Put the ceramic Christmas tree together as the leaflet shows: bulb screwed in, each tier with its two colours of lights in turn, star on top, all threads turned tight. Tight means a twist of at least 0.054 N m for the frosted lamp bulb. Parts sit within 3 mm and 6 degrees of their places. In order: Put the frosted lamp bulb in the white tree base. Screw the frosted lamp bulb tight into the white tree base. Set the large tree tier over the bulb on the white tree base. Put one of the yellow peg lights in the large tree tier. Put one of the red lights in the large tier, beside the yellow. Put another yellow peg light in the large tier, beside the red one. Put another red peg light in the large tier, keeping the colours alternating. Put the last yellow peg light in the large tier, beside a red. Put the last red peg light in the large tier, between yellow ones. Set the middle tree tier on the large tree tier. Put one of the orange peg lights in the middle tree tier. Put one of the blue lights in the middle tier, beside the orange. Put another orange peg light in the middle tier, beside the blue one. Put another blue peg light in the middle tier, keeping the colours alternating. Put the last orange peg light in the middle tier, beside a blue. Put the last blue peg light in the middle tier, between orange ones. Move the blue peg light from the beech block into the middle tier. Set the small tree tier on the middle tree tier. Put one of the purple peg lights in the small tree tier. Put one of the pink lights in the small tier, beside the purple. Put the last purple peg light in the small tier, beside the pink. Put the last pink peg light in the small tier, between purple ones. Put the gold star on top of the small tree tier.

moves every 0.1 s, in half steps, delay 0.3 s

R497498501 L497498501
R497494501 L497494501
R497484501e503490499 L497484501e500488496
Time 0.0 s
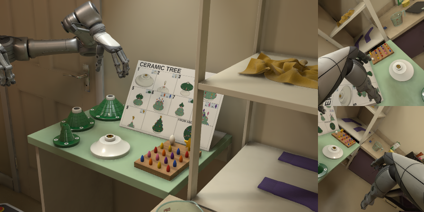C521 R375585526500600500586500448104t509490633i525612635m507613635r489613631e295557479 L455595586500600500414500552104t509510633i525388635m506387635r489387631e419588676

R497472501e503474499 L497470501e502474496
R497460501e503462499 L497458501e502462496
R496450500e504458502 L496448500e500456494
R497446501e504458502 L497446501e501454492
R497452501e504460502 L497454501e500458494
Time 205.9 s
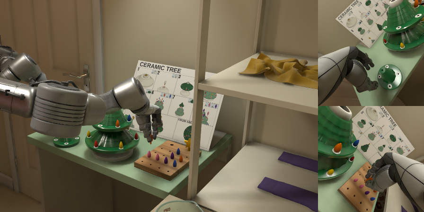C521 R496635533518598503533491594004t517539634i526559636m506559636r489545562e450569425 L407636576501600500418501443044t514479634i525419635m507419635r489456571e334597633

R483468552500464500500t499509497
R476470549502464501500t499509497
R469474546500464500500t499509497
R461478543500464500500t499509497
R454480540500464500500t499509497
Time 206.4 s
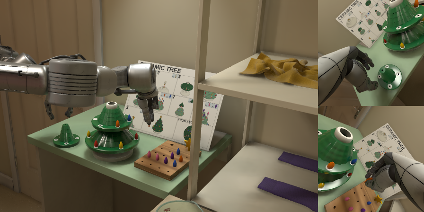C521 R493626548516598509498491600003t517540634i526559636m507559635r489547560e454559438 L407636576501600500418501443044t514479634i525419635m507419635r489456571e334597633

R448484537500462500500t499509497
R443488533500462500500t499509497
R440492530500464500500t499509497e503508540
R440492530499466502500t499509497
R451496525499472502500t499509497
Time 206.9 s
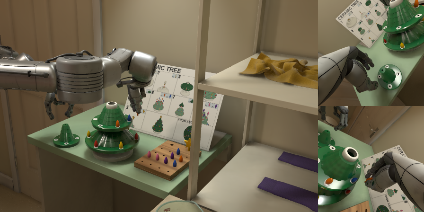C521 R482621559512598514464491593003t517540634i526559636m507559635r489547560e456560448 L407636576501600500418501443044t514479634i525419635m507419635r489456571e334597633

R468508515500482500500t499509497
R484512507500492500500t499509497
Rt499509497
Rt499509497
Rt499509497
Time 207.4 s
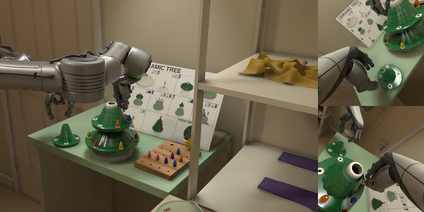C521 R470621566508598517442491581003t517540634i526559636m507559635r489547560e456562456 L407636576501600500418501443044t514479634i525419635m507419635r489456571e334597633

Rt499508497
R496498498502500501500t499508497
R496500494505500504500t499509497
R496502494507500505500t499509497
R497506497t499509497
R496508498t499509497
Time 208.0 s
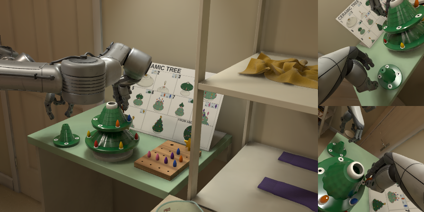C521 R470622566507598518442490581003t517540634i526559636m507559635r489547560e456563456 L407636576501600500418501443044t514479634i525419635m507419636r489456571e334597633

R497506501t499509497
R497506501t499509497
R496508498t499509497
R496508498t499509497
R496506498t498509497
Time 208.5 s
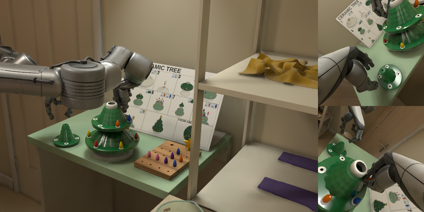C521 R470624565505598520442487580003t517540634i526559636m507559635r489547560e456565455 L407636576501600500418501443044t514479634i525419635m507419635r489456571e334597633

R496504498t498509497
Rt498509497
Rt498509497i498495498
Rt498509497
Rt498509497
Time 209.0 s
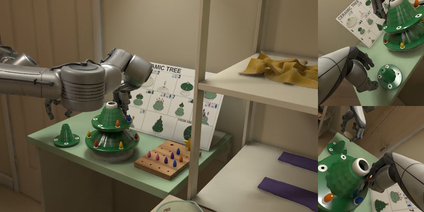C521 R470626565505598520442487580003t517540634i526559636m507559635r489547560e456567455 L407636576501600500418501443044t514479634i525419635m507419635r489456571e334597633

R498498499t498509498
Rt499506498i499496499m500498499
Rt500502500i500499500m500499500
Rt500500499i500501500m500501500
Rt500499500
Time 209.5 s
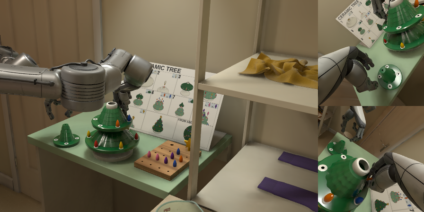C521 R470626565505598520442487580003t517539634i526559635m507559635r489547560e456567455 L407636576501600500418501443044t514479634i525419635m507419635r489456571e334597633

Rm500501500
Rt500499500i500501500m500501500
Rt500498500i500502500m500503500
Ri500503500
hold
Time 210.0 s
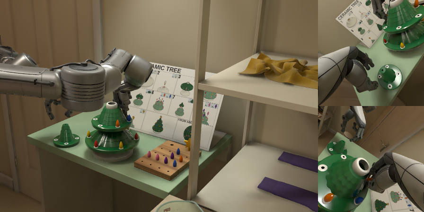C521 R470626565505598520442487580007t516538634i526561636m507561635r489547560e456567455 L407636576501600500418501443044t514479634i525419635m507419635r489456571e334597633

Ri500503500m500502500r500498505
R496496498
R496480498i500501500r500499506
R498460499t500499500i500502500m500502500r500499506
R506454491500506500500t499497500i500503500m500503500r500499505e502470496
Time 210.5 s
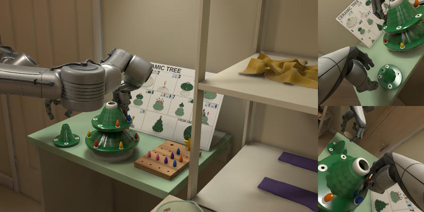C521 R470626565505598520442487580012t516536634i526564636m507564635r489546561e456567455 L407636576501600500418501443044t514479634i525419635m507419635r489456571e334597633

R516460483498516499500m500503500e500466483
R526482472499526497500r500500502
R534500464499532497500
R540510460498536499500
R540512460499536497500
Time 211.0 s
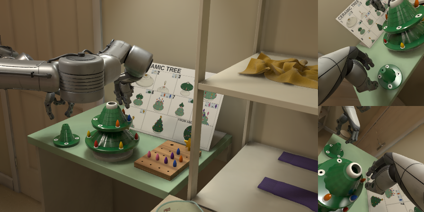C521 R472617563507598519449488585018t516533634i526568636m507568635r489544570e456561452 L407636576501600500418501443044t514479634i525419635m507419635r489456571e334597633

R537512461499536497500
R537512461499538497500
R539516462499538497500
R537518463499536497500
R537520463499536497500
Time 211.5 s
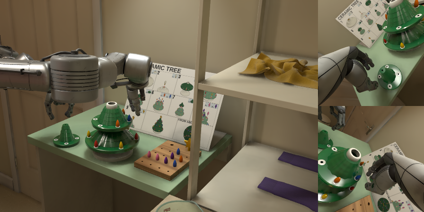C521 R484620552514598513480489598019t516533634i526568636m507568635r489544571e455557441 L407636576501600500418501443044t514479634i525419635m507419635r489456571e334597633

R537522463499536497500
R536524465499536497500
R535526467499536497500
R535530467499538497500
R535532467499538497500e497534497
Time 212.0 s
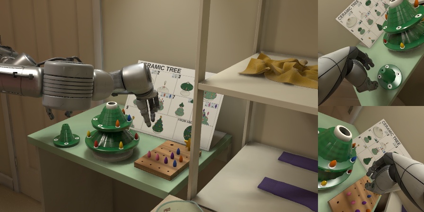C521 R495626541519598506515491598019t516533634i526568636m507568635r489544571e453559433 L407636576501600500418501443044t514479634i525419635m507419635r489456571e334597633

R534532469497538497500
R532532468497536497500
R532534468500536496500
R535534467497536497500
R534532469497536497500
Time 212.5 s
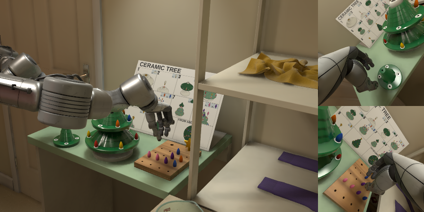C521 R506635532521598497548492587019t516533634i526568636m507568635r489544571e452567430 L407636576501600500418501443044t514479634i525419635m507419635r489456571e334597633

R531530472499534497500
R521526480499526497500
R509522489499514497500
R502512494498506499500
hold
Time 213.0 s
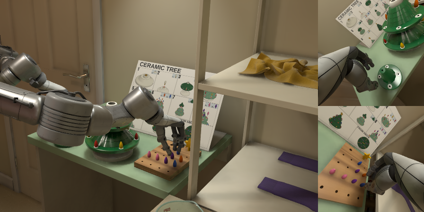C521 R516644523520597490574492567019t516533634i526568636m507568635r489544571e451577431 L407636576501600500418501443044t514479634i525419635m507419635r489456571e334597633

hold
hold
R497512501501500498500
R498526499503500499500
R496532498
R498526499
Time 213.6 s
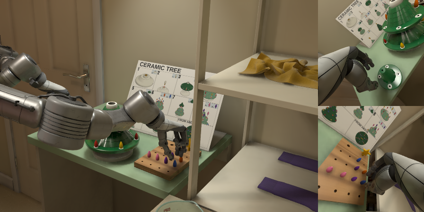C521 R517647522520597488577492564019t516533634i526568636m507568635r489544571e450580432 L407636576501600500418501443044t514479634i525419635m507419635r489456571e334597633

R497516501
R496504500
hold
Rt500501501i500497500m500498500
Rt501504501i500494500m500495500
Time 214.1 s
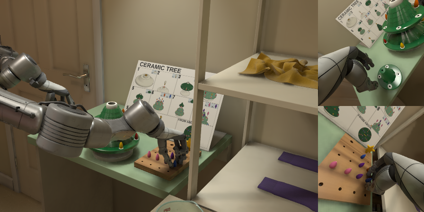C521 R517654521520597489577491564019t516533634i526568636m507568635r489544571e449585433 L408636576501600500418501443044t514479634i525419635m507419635r489456571e334597633

Ri500494500m500495500
Rt501507500i500493500m500495500
Rt501507500i500493500m500495500
Rt501507500i499493500m500495500
Rt500502499i499498499m500497500
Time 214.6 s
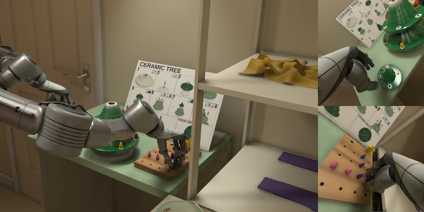C521 R517654521520597489577491564012t516536635i526563636m507564636r489544571e449585433 L407636576501600500418501443044t514479634i525419635m507419635r489456571e334597633

Rt501508497i499496498m500498498r500500499
Rt501512496i499494497m500496497r500500497
Rt502514496i499496498
Rt501513496i499498498r500500497
Rt501513496i499498498r500500497
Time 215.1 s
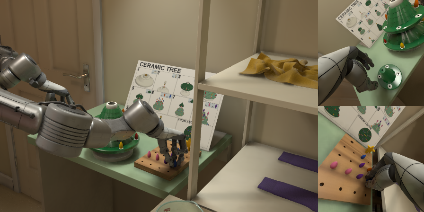C521 R517654522520597489577491564004t516538635i526557636m507560636r489544571e449585433 L407636576501600500418501443044t514479634i525419635m507419635r489456571e334597633

Rt501513496i499498498r500500497
Rt501512497i499498499r500500497
Rt501513496i499498498r500501497
R498498499t501513496i499498498r500501497
R498492499t501513496i499498498r500501497
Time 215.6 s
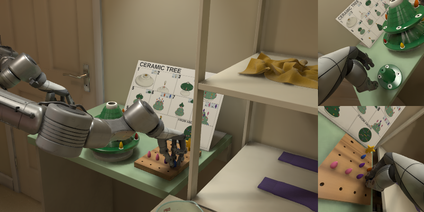C521 R517654522520597489577491564003t516539635i526556636m507560635r489544566e449585433 L407636576501600500418501443044t514479634i525419635m507419635r489456571e334597633

R498484499t501513496i499498498r500501497
R497470501t501510497i500499499m500498499e507480505
R497458503t501510497i500499499r500501500
R488444513t501510497i500499499
R479432526t501511497r500500501
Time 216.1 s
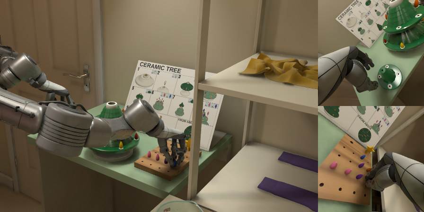C521 R517653521520597489577491564003t517539635i525556636m507560635r489545561e449584432 L408636576501600500418501443044t514479634i525419635m507419635r489456571e334597633

R464428546t501511497
R456426562500498500500t501511497i499499499
R450428570t501512497i499499499m500497499e515472547
R448428570497498501500t501513496i499498499e515470554
R447428567497496501500t501513495i499498498m500496498r500500499e512472550
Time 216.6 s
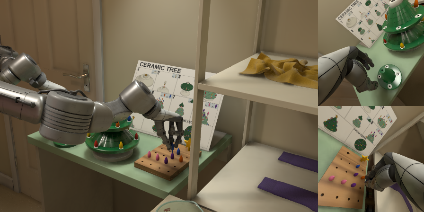C521 R513638527521597490577491564003t517539635i526556636m507560635r489546562e451576433 L407636576501600500418501443044t514479634i525419635m507419635r489456571e334597633

R444430568t501512496i499498498e511474554
R435436564500498500500t501512496i499498498r500501499e509480558
R425444562500498500500t501512496i500498498e506482554
R417458555500498500500t500512497m499497499e504488553
R407470549t500513496i499498498e502494553
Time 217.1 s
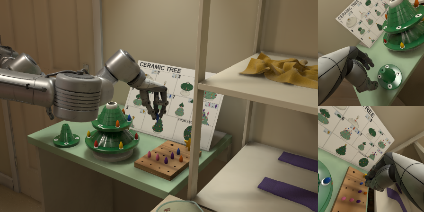C521 R499619546521597490575491566003t517539635i525556636m507560635r489546561e455568446 L407636576501600500418501443044t514479634i525419635m507419635r489456571e334597633

R401482542499498502500t500513496i499498498e501500552
R397490536t500512496i499499499m500495498e499506551
R397502532500498500500t500512496i500499499e497512550
R402514529500496500500t500511497i500499499e495516556
R424534523t500511497i500499499
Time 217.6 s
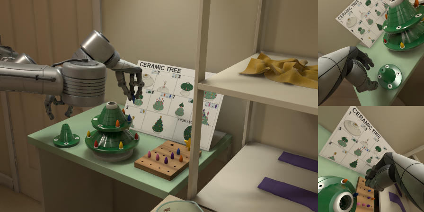C521 R476609561521597490574491567002t517540635i526555636m506560635r489547560e456565459 L407636576501600500418501443044t514479634i525419635m507419635r489456571e334597633

R449552514t500511497i499499499
R474554505t500511496i499500499
R489544500t499508497i500501499m500496498
R496522498t499508497i500500499r500499501
Rt499509497i500500499
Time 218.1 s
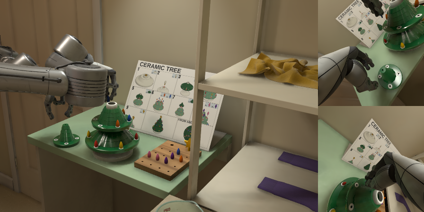C521 R454615568521597491572491568001t517540635i526555636m506561636r489547560e455572470 L407636576501600500418501443044t514479634i525419635m507419635r489456571e334597633

Rt499509497i500501499r500499501
Rt499509497i500501499r500500501
Rt499509497i500501499
Rt499509497i500501499
R500498496t499509497i500501499
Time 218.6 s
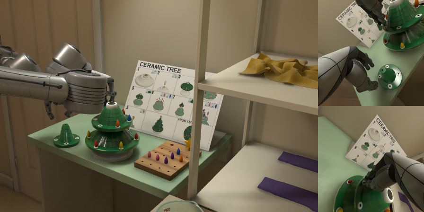C521 R453621568521597491572491568002t517540635i526555636m506560635r489546561e454576471 L407636576501600500418501443044t514479634i525419635m507419635r489456571e334597633

R500500496t499509497i500501499
Rt499509498
Rt499509498
Rt499509497i500501499
Rt499509497i500501499
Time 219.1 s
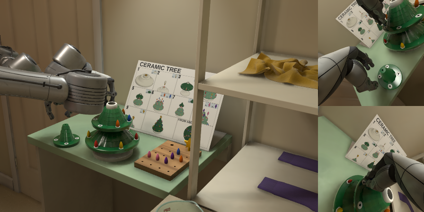C521 R453622568521597491572491568002t517540634i526555636m506560635r489546562e454576470 L407636576501600500418501443044t514479634i525419635m507419635r489456571e334597633

R500498500502500501500t498509497i500501499
R500498500504500502500t498509497i500501499
R500500500506500502500t498509497i500501499
R498504499t498509497i500501499
R498506499t498509497i500501499
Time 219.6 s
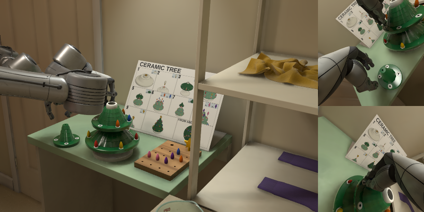C521 R453622568521597491572491568002t517540635i526555636m506560635r489546562e454576470 L407636576501600500418501443044t514479634i525419635m507419635r489456571e334597633

R498508499t498509497i500501499
R498508499t498509497i500501499
R498508499t498509497i500501499
R499508497t498509497i500501499
R499506497t498509497i500501499
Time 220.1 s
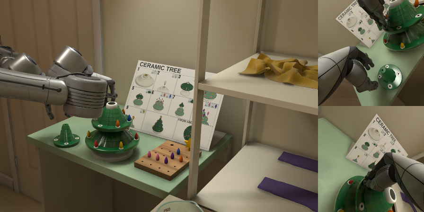C521 R453624568519598493573490568002t517540635i526555636m506560635r489546562e454578469 L407636576501600500418501443044t514479634i525419635m507419636r489456571e334597633

R498504499t498509497i500501499
Rt498509497i500501499
Rt498509497i500501499
Rt498509498
Rt498509498
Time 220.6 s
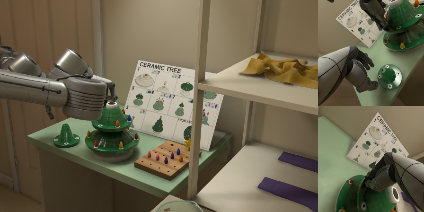C521 R453626568519598493573490568002t517540634i526555636m506560635r489546562e453579469 L407636576501600500418501443044t514479634i525419635m507419635r489456571e334597633

R498496499t498509497i500501499
R498490499t498509497i500501499
R497486497t498509497i500501499
R497484497t498509497i500501499e502488501
R498488499t498509497i500501499e502488501
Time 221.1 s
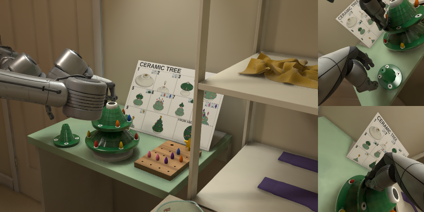C521 R453625568519598493573490568002t517540635i526555636m506560635r489546562e453579469 L407636576501600500418501443044t514479634i525419635m507419635r489456571e334597633

R498494499t498509497i500501499
Rt498509497i500501499
Rt498509497i500501499
Rt498509497i500501499
R498494499501500503500t498509497i500501499
R498488499501500507500t498509497i500501499
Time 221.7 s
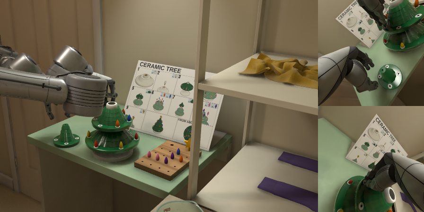C521 R453623568519598493573490568002t517540634i526555636m506560635r489546562e454577469 L407636576501600500418501443044t514479634i525419635m507419635r489456571e334597633

R501488498500500515500t498509498i500501499
R503492499502500527500t498509498i500501499
R503494499504500534500t498509497i500501499
R505494498505500536500t498509497i500501499
R505496498504500538500t498510497i500500499
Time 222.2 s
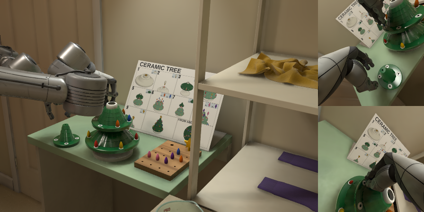C521 R453621568511599494573496568002t517539635i526555636m506560635r489546562e454576468 L407636576501600500418501443044t514479634i525419635m507419635r489456571e334597633

R505498498505500536500t498511497i500500499m500495498r500500499
R503498497505500530500t498512497i500500499
R501502498503500519500t498511496i499500499
R498506499501500509500t498508497i500501499m500496498
R498504499500502504500t498508497i500501499
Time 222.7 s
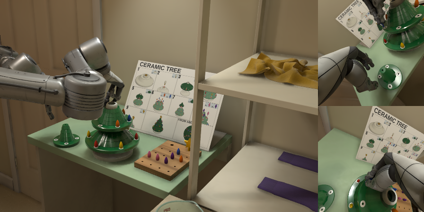C521 R454621568477597498570519568002t517540635i526555636m507560635r489546562e455575462 L407636576501600500418501443044t514479634i525419635m507419635r489456571e334597633

Rt498508497i500501499r500500501
Rt498509497i500501499
Rt498509497i500501499
Rt498509498i500501499
R500500500t498509498i500501499
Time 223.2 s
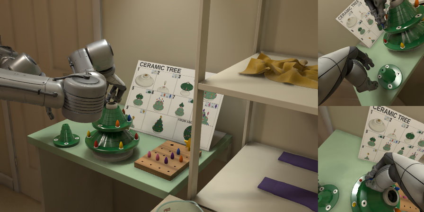C521 R454622568469595499570523568002t517539634i526555636m507560635r489546562e455576461 L407636576501600500418501443044t514479634i525419635m507419635r489456571e334597633

R500504500t498509497i500501499
R498508499t498509497i500501499
R498508499t498509497i500501499
R498508499t498508497i500501499
R496510498t498508497i500501499
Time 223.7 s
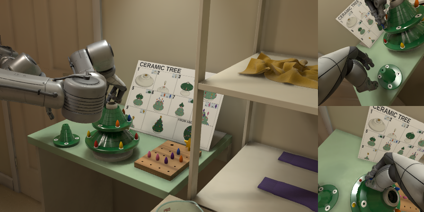C521 R454623568470595499570523568002t517540635i526555636m507560635r489546562e455576461 L407636576501600500418501443044t514479634i525419635m507419635r489456571e334597633

R496512498t498510497i500501499m500495498
R499508497t498511497i500500499
R499504497t498511497i500500499r500500499
Rt498511497i499500499m499494497
Rt498511497i499500499
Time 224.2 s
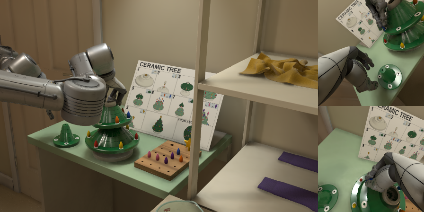C521 R454626568470595499569523568002t517540634i526555636m507560635r489546562e454578461 L407636576501600500418501443044t514479634i525419635m507419636r489456571e334597633

Rt498511497r500501499
Rt498511497i500500499
Rt497511497i500500499
R497498497t497511497i500500499
R497494497t497510496i500500499
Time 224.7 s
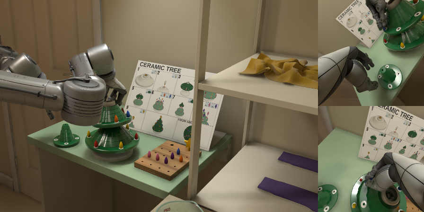C521 R454626568470595499569523568001t517540635i525555636m506560635r489547561e454578461 L407636576501600500418501443044t514479634i525419635m507419635r489456571e334597633

R499488497t497510496i500500499
R498484499t497510496i500500499
R498486499t498508497i500501499m501496498r500499500
R498492499t498509497i500501499
Rt498508498r500499501
